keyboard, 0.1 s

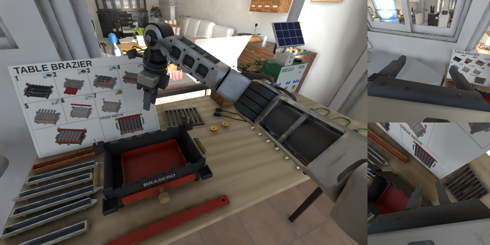R -114 268 460, -25 96 8, 28 0 96, 35. L -511 -47 17, -53 29 80, 85 18 50, 110. Base. Head -22 37. Camera 420, 0 61 80, 100 0 0

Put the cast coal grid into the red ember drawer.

R> d7 f4 w10 e4
